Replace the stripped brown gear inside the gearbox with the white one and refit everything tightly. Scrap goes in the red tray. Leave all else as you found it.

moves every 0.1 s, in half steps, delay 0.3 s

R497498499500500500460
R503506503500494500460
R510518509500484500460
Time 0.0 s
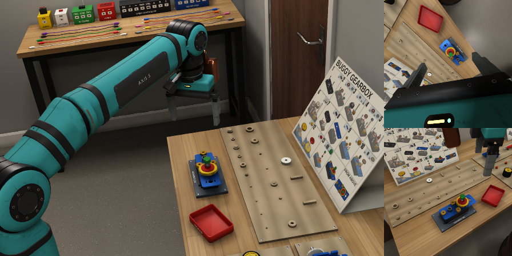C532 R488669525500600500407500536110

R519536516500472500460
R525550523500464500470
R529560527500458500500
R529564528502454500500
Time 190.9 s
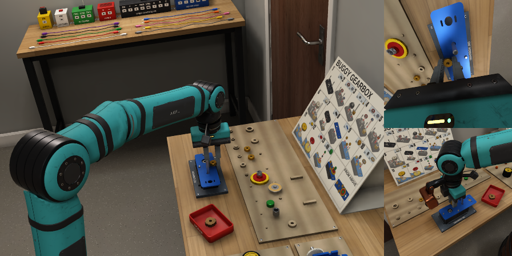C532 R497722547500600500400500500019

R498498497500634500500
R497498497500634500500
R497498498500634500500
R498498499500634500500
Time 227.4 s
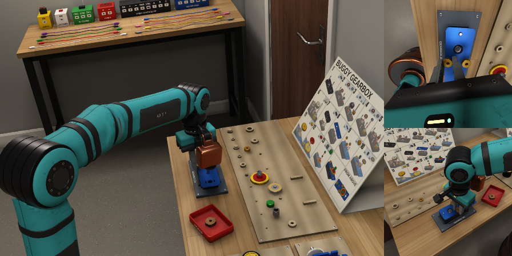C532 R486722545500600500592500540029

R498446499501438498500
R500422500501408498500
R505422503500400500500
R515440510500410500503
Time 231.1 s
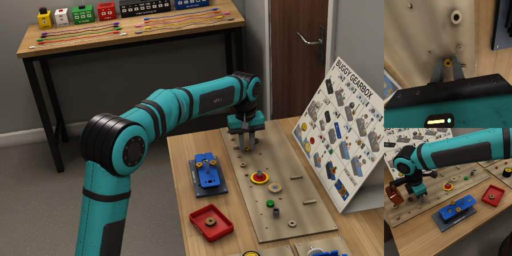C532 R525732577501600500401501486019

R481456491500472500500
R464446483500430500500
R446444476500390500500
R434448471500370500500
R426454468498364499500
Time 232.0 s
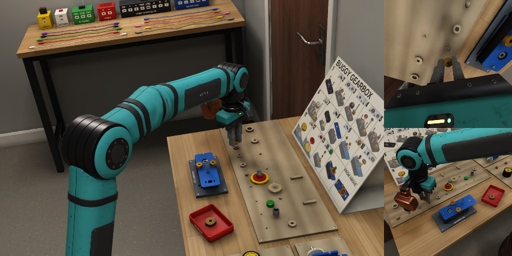C532 R514721572501600501437501423019

R419492464500366500500
R430500468500380500500
R445508477498402499500
R463512484497432501500
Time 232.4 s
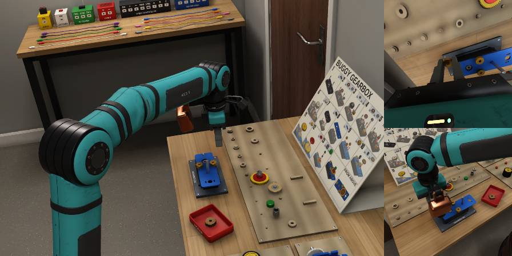C532 R499716565501600501523500403019

R482508491499464502500
hold
R497498497500496500500
R499496499
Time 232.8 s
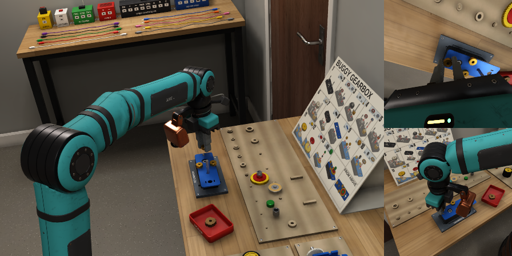C532 R490718562500600500571500429019

hold
hold
R499500499
R499504499
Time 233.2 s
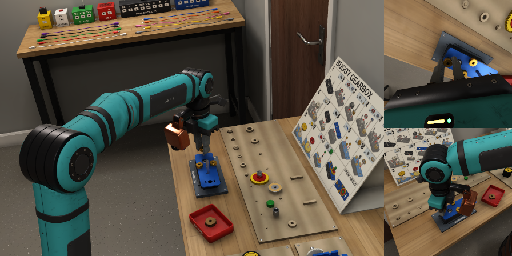C532 R490718561500600500573500432019

R499506499
R499508499
R499508499
R499508499
R499508499
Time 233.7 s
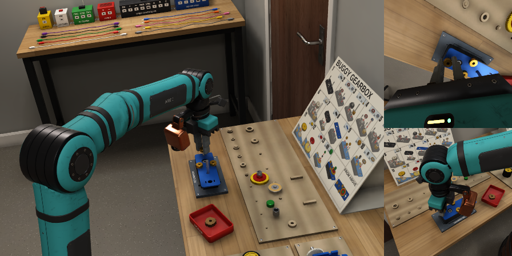C532 R490719561500600500573500432019

R499510499
R499510499
R499498499
hold
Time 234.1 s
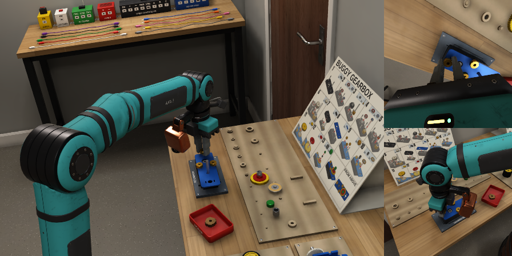C532 R490721561500600500573500432020

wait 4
R497498497500544500500
R497498497501590499500
R497498497501624499500
R497498498500634500500
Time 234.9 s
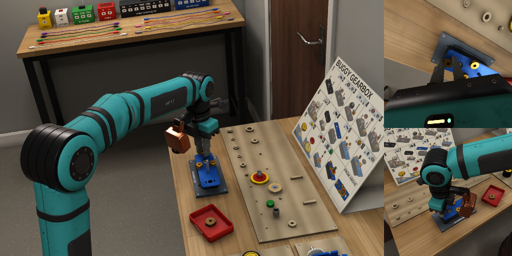C532 R490721561500600500573500431019

R499498497502636501500
R498498498502636500500
R498498498502636500500
R498498498502636502500
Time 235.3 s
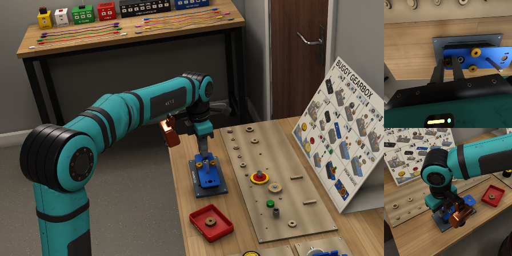C532 R490721561501600500521500402019

R497498499503636501500
R497498499503636501500
R497498500501636499500
R497498501501636498500
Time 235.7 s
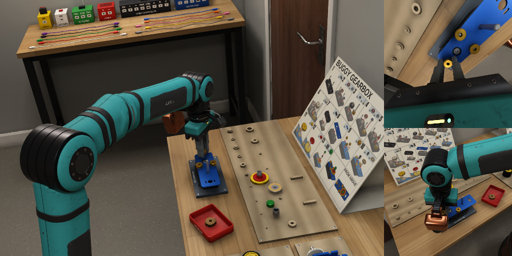C532 R490721561500600500444500417019

R498498499500636500500
R498498500502634500500
R498498500502634500500
R498498500502636500500
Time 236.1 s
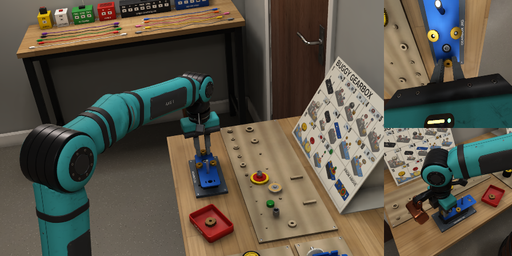C532 R489721561500600500400500494019

R498498501500636500500
R500498500500636500500
R500498500500636500500
R500498500501636498500
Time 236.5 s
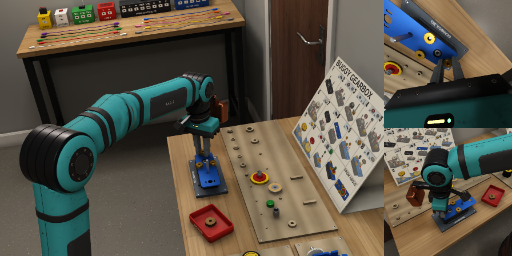C532 R489721561500600500420500560019

R498498499501636498500
R500498500500636500500
R500498498500636500500
R499498498500634500500
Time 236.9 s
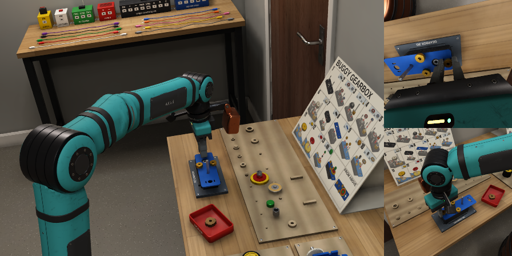C532 R489721561500600500499500600019

R499498498500634500500
R499498498500636500500
R498498499500636500500
R499498497500636500500
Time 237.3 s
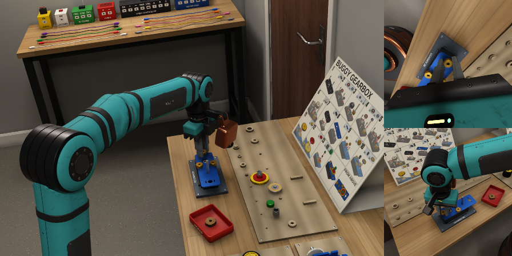C532 R489721561500600500572500570019

R499498498502614501500
R498498498502572500500
R498498498500532500500
R498498498500510500500
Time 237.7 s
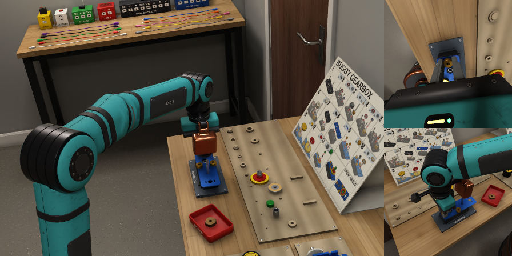C532 R490721561500600500600500496019

hold
hold
R498498499500454500510
R498498499500410500506
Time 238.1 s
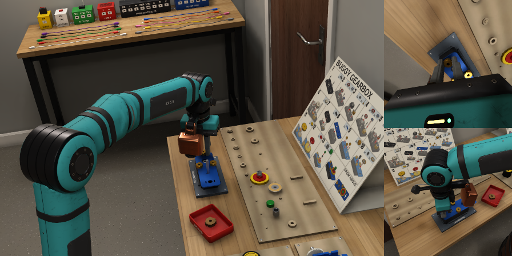C532 R490721561501600500597500474019

R498498498500376500500
R500496498500366500500
R500496498500364500500
R499498497498364499500
